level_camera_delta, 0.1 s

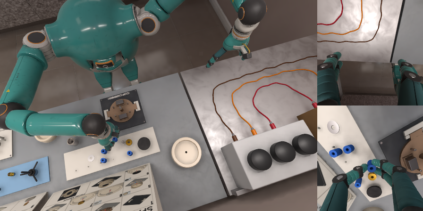R -215 781 148, 0 100 0, 16 0 99, 9, tips 0 -13 145, 12 11 146, -12 15 146. L 258 633 442, 0 100 0, -96 0 -29, 126, tips 0 75 145, 12 -74 147, -12 -74 147. Base. Camera 840, -3 93 36, 100 3 0

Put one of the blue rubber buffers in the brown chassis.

R496488542500480500491t500511496i500492497m500489496 L500500500 B500500500
